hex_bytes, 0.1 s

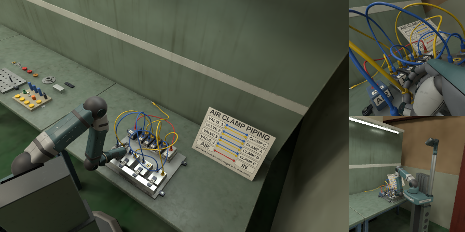R -215 1077 834, 8 42 90, 100 -8 -5, 0, tips 15 35 105, 22 56 109, 7 45 63. Base. Camera 1156, 6 70 72, 100 -9 0

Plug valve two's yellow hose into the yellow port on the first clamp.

800800800800800800FFF80480C7FC8077E67ED800800800800800800
